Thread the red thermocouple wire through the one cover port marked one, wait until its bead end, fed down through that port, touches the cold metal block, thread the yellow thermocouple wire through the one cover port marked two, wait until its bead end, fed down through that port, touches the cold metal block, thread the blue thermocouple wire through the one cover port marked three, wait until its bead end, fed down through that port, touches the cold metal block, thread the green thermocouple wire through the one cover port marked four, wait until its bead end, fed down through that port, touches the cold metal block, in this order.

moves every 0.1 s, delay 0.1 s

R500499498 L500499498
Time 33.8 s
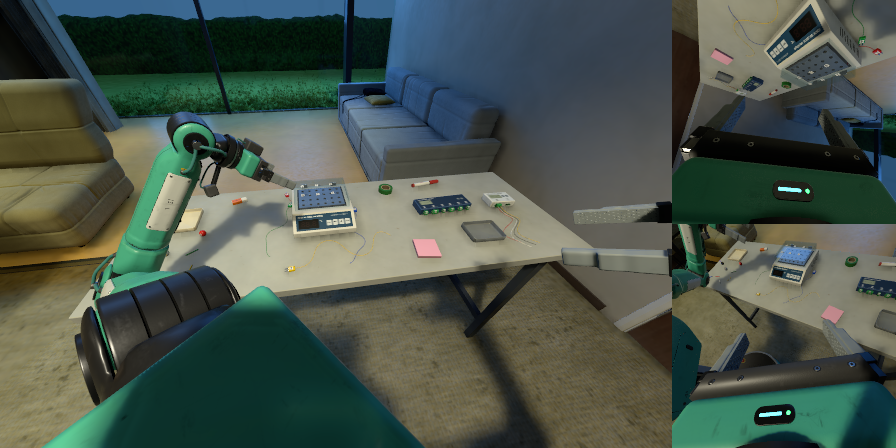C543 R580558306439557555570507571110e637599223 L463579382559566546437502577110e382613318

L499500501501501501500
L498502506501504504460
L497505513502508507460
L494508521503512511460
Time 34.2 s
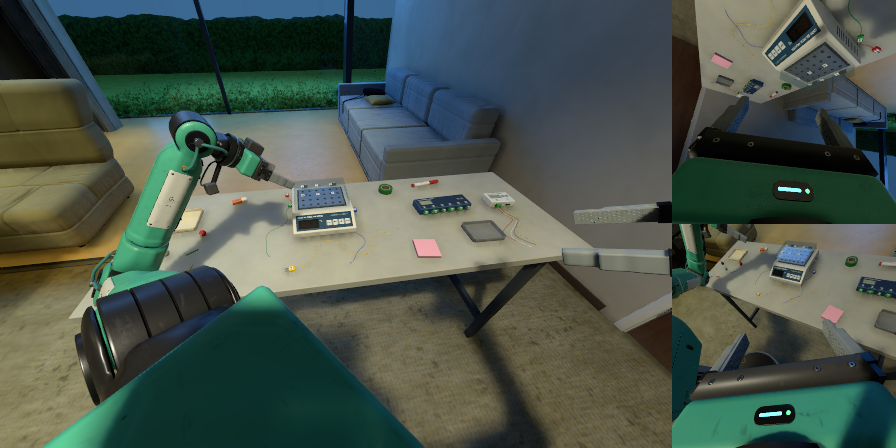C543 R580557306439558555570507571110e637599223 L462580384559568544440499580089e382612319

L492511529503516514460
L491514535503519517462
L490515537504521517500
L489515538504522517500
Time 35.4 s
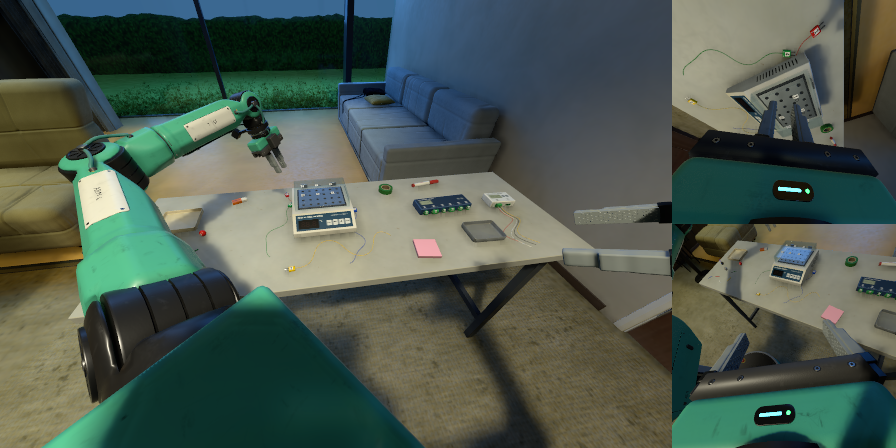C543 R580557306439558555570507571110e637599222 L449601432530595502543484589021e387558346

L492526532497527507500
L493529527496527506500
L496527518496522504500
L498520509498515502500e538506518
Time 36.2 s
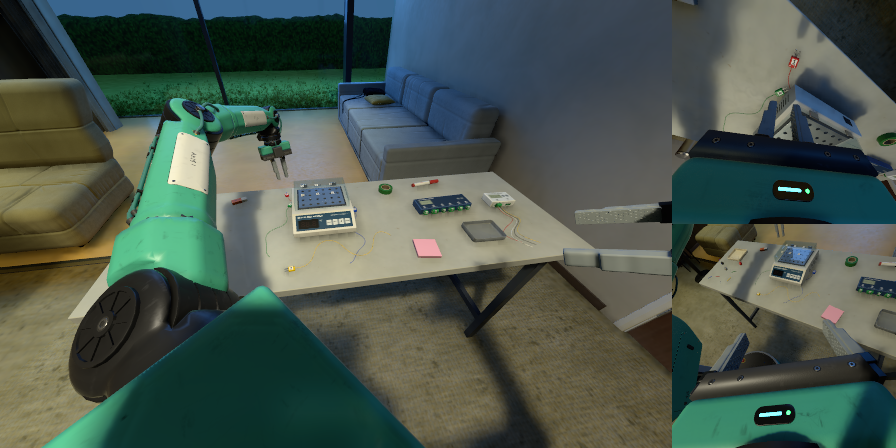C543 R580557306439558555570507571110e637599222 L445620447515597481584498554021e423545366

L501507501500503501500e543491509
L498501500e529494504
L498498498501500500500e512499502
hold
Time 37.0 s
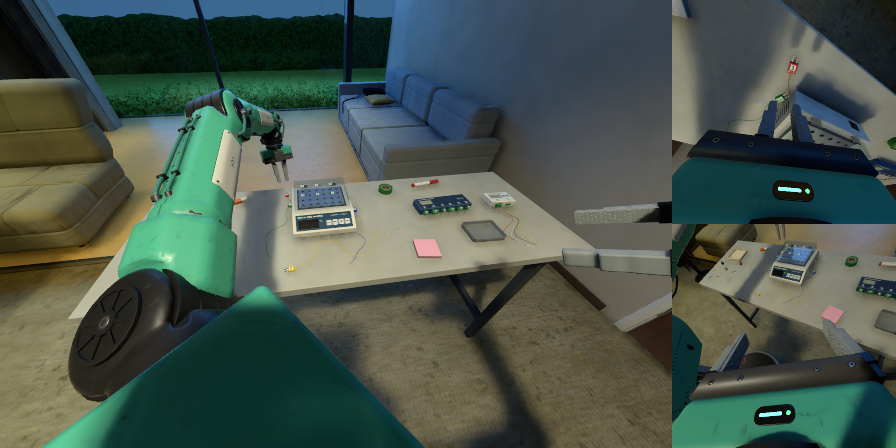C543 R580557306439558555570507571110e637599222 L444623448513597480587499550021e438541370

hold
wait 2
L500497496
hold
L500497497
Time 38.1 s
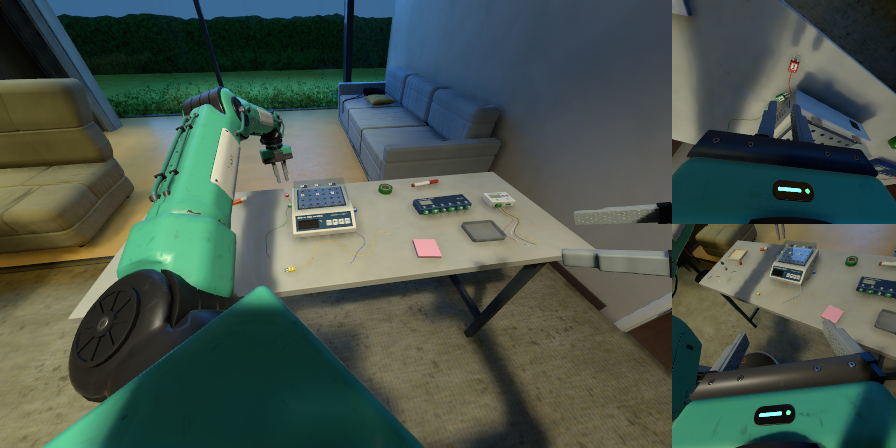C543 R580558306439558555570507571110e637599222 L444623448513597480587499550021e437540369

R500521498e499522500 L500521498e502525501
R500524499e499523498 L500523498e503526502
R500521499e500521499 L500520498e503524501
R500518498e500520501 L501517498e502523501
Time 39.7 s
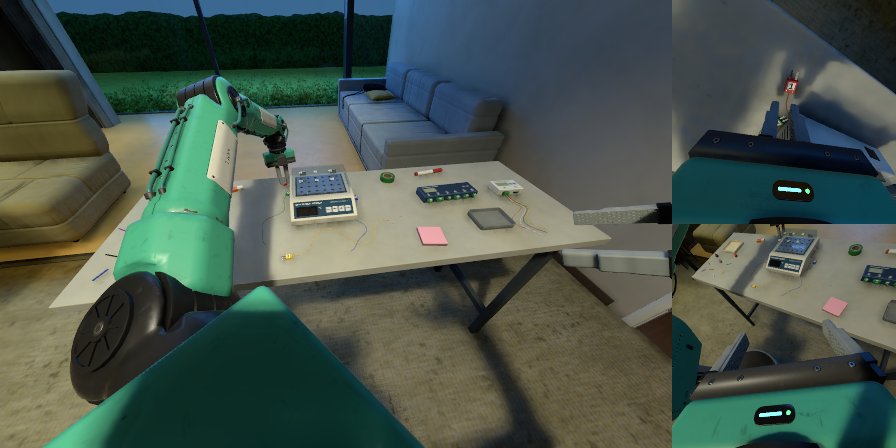C543 R580558306439558555570507571110e636599222 L446626448507599488588500547015e437536368

L501501499
L501500499501500500500
hold
L500498498
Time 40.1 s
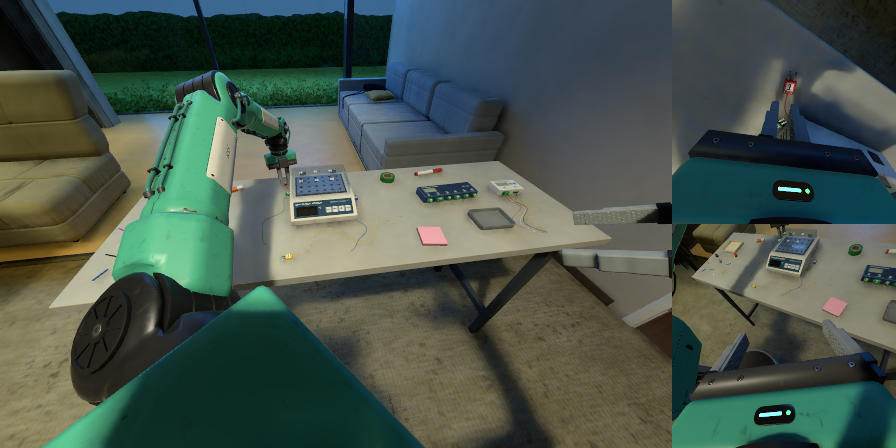C543 R580558306439558555570507571110e637599222 L446627448505599491589500546015e438533368

hold
L500500498
L500502499
L500503499
L500503499
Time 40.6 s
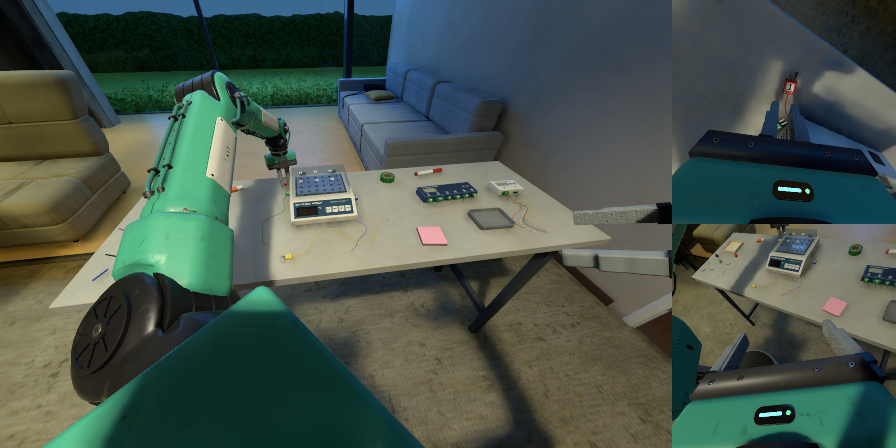C543 R580558306439558555570507571110e637599222 L446628448505599491589500546015e438534368

L500503498
L500503498
L500503498
L500503498
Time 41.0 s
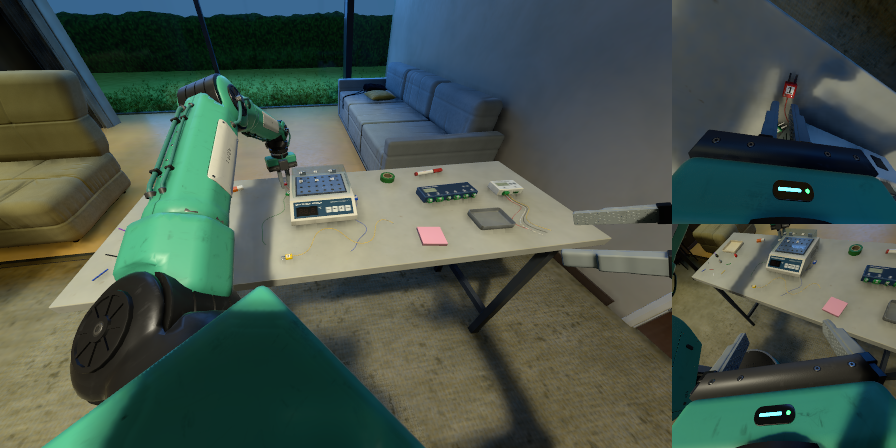C543 R580558306439558555570507571110e637599222 L446630448505599491589500546015e438535368

L499503498
L500498498
hold
hold
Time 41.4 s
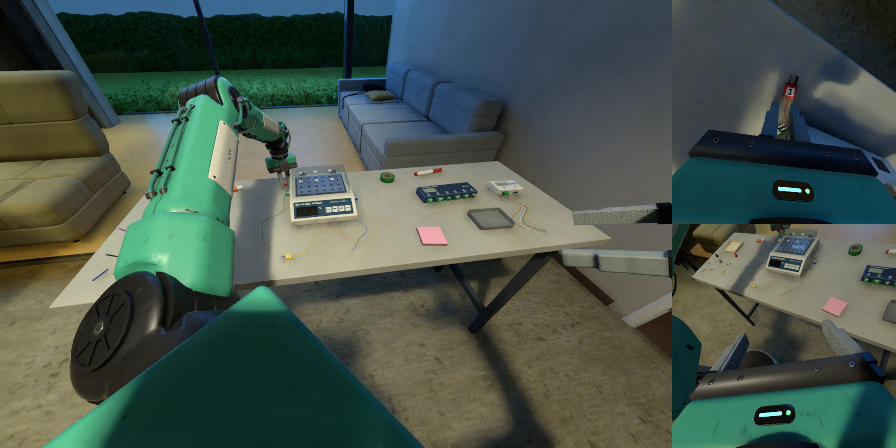C543 R580558306439558555570507571110e636599222 L446630448505599491589500546015e438536369

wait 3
L500499499
L500499499500500500484
hold
hold
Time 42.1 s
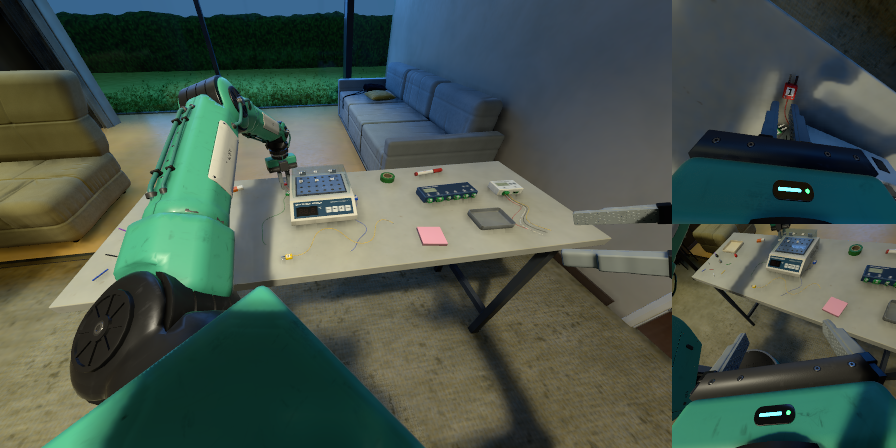C543 R580558306439558555570507571110e637599222 L446630448505599491589500546015e438536369

hold
hold
hold
hold
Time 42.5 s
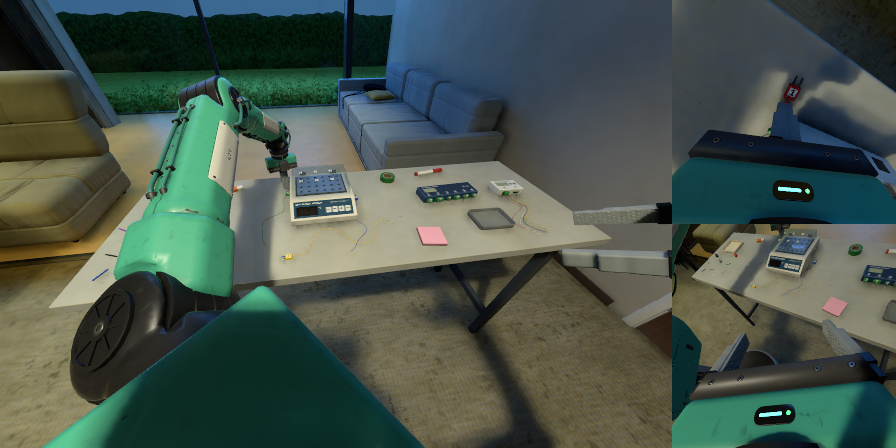C543 R580558306439558555570507571110e636599222 L446630448505599491589500546000e438536369

L498497500
L496496501
L494497503
L494497503
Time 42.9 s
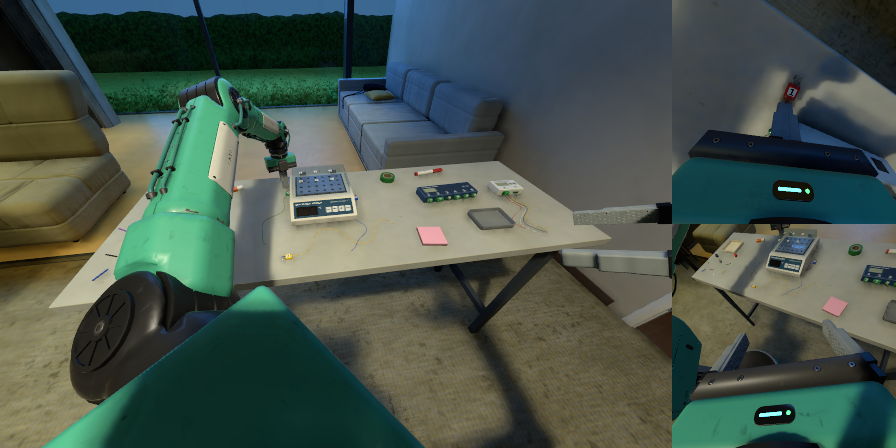C543 R580558306439558555570507571110e637599222 L445630449505599491589500546000e438537369

L496498501
hold
L500498499
hold
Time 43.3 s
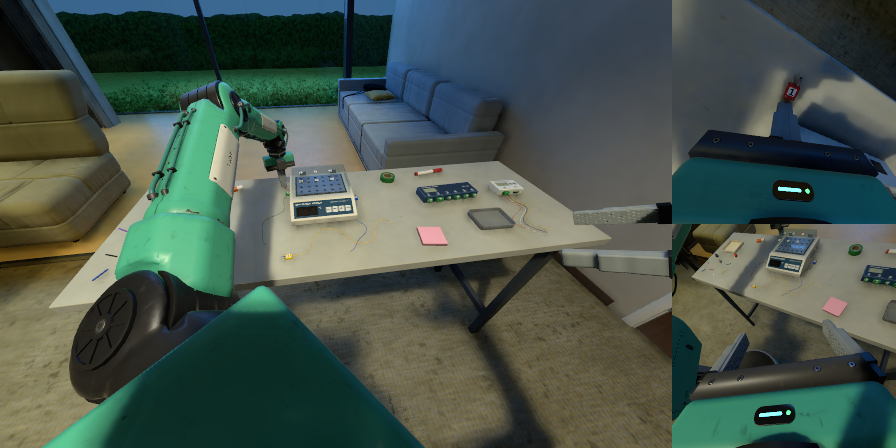C543 R580558306439558555570507571110e637599222 L444630450505599491589500546000e438538369

hold
hold
hold
L498498498501498501500
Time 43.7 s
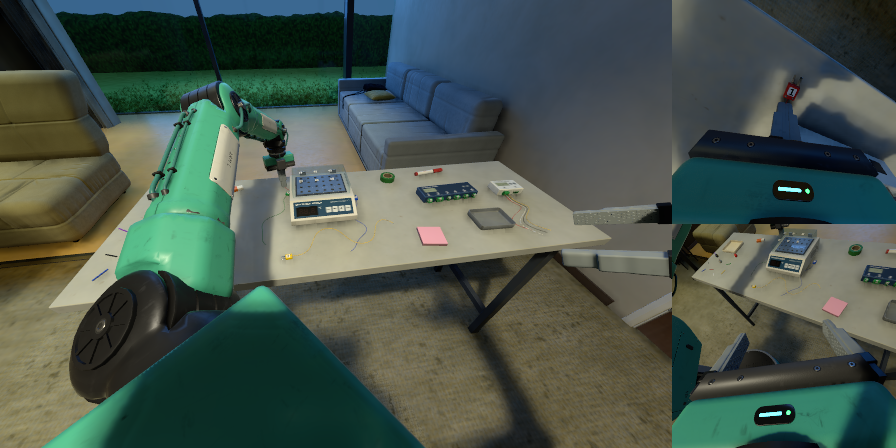C543 R580558306439558555570507571110e637599222 L444630450505599491589500546000e438538369

L495497498501494501500
L491496497501489501500
L487496496501485501500
L486496495501482501500
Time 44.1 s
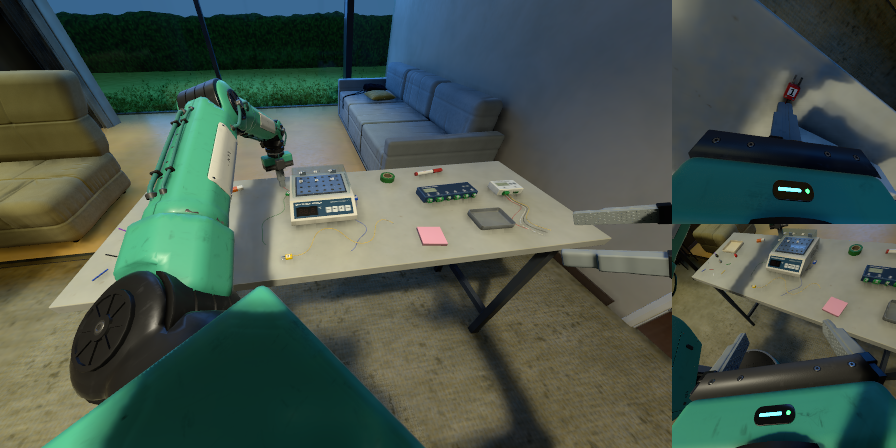C543 R580558306439558555570507571110e636599222 L441629449504600492584500554000e436536368

L487495494501481501500
L488496493501480501500
L489496494501480501500
L489497494500480501500
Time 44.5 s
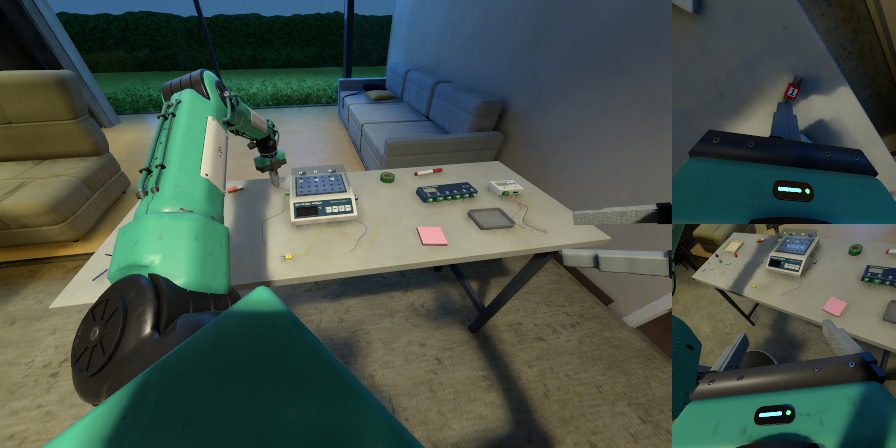C543 R580558306439558555570507571110e637599222 L435628447505600495562500578000e432531366

L489497493500480500500e500495499
L489497493500481500500
L490497493500481500500
L490497494500481500500
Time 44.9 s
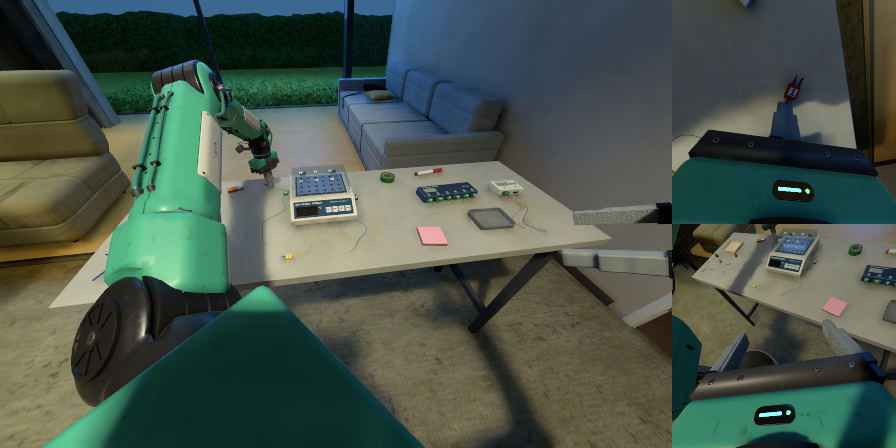C543 R580558306439558555570507571110e637599222 L430627445506600497537500593000e431528364

L488497493500481500500
L487497492500481500500
L485498491500480500500
L483498491500481500500
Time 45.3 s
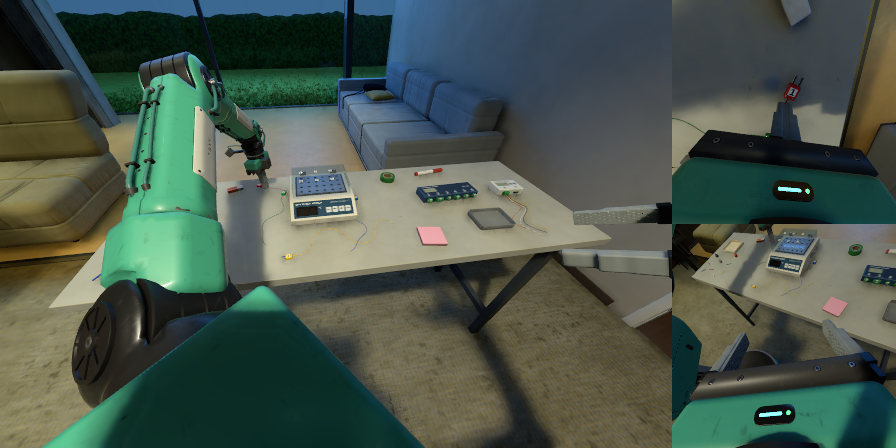C543 R580558306439558555570507571110e637599222 L426627443507600499512500599000e429526363

L480497489500482500500e497494497
L477497488500484500500
L475497486500487500500
L473498484500491500500
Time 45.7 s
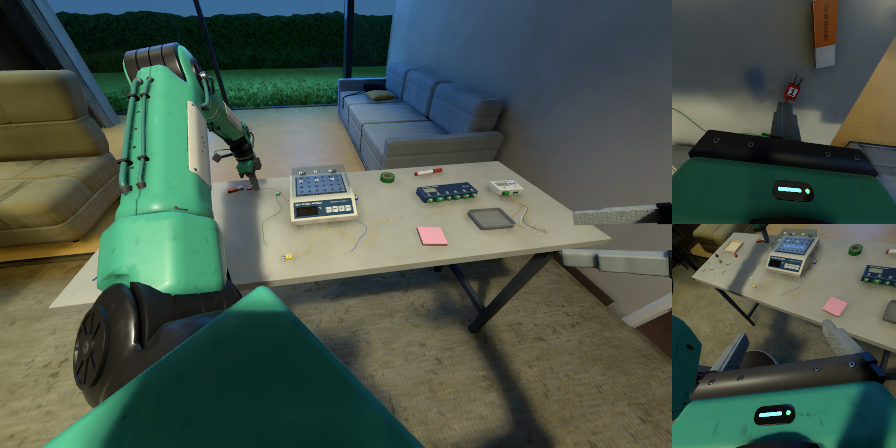C543 R580558306439558555570507571110e637599222 L417627439508600501485500599000e426522360

L472498484500495500500
L472498484
L472499484500500499500
L472500483500501499500e484500493
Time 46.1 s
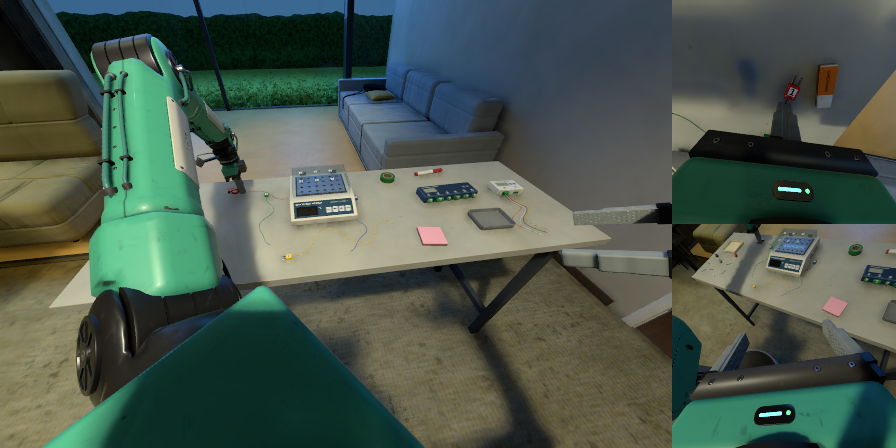C543 R580558306439558555570507571110e637599222 L403626432508600502476500597000e416520355

L473501483500503500500e487500493
L473501483500503500500e486501493
L474502484500503500500
L477502486500503500500
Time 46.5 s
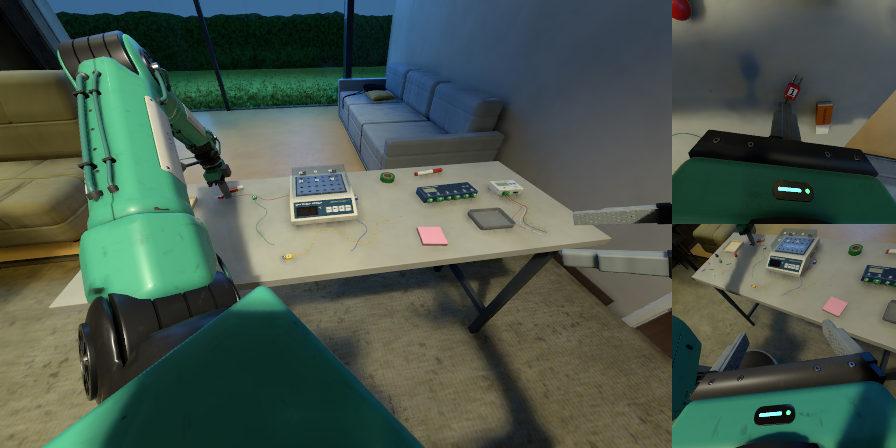C543 R580558306439558555570507571110e637599222 L391627425509600502479500598000e410519351

L481503488500502500500
L487502491500501500500
L493500494500501499515
L496500496
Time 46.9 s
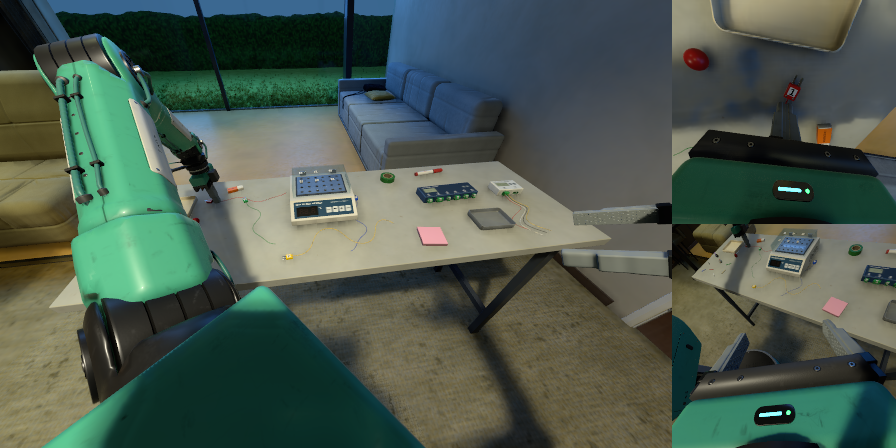C543 R580558306439558555570507571110e637599222 L384629421510600501482500598000e406520349

L499499499
hold
L500497499501500501503
L500493498
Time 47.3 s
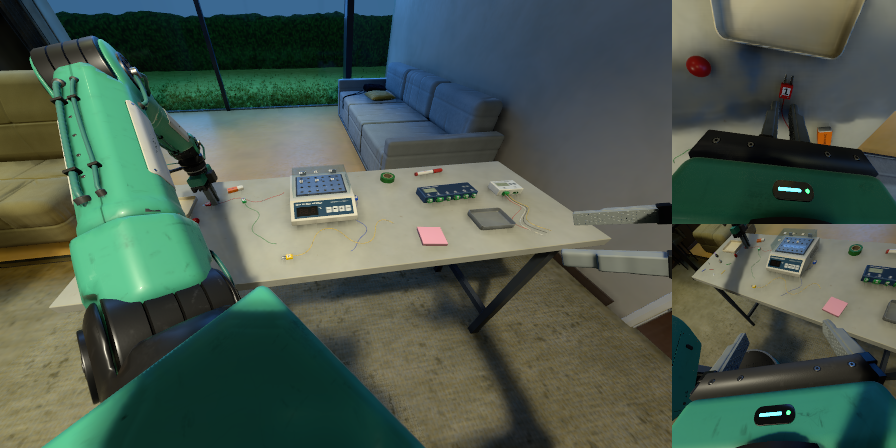C543 R580558306439558555570507571110e637599222 L384629420510599501482501598015e405521349

L500487498500500500515
L500478499
L500469500500500500506e508485496
L501462499e510481494
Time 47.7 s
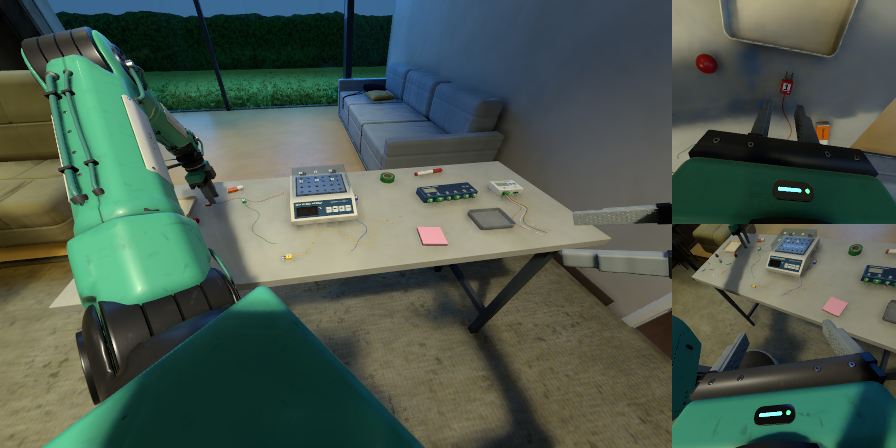C543 R580558306439558555570507571110e637599222 L383624420510600502482500598033e406517348

L501461498e508482493
L500468498
L500478499
L500489499
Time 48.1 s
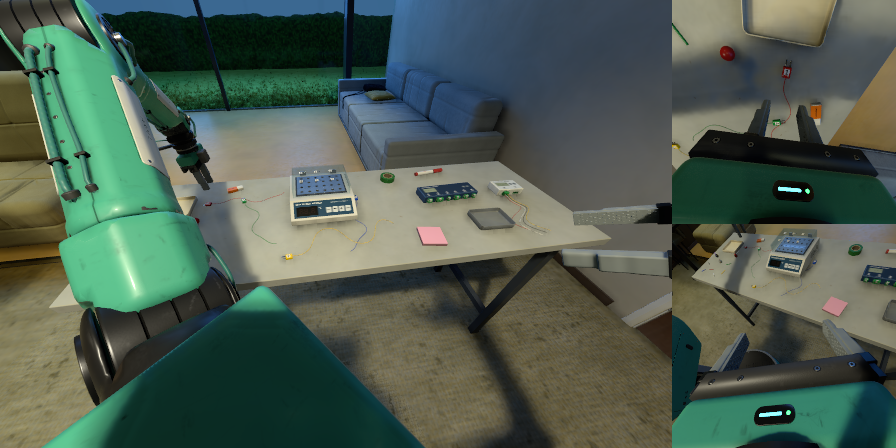C543 R580558306439558555570507571110e637599222 L384609420510600502482500598039e409509344

L500496499
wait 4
L500499499
hold
hold
hold
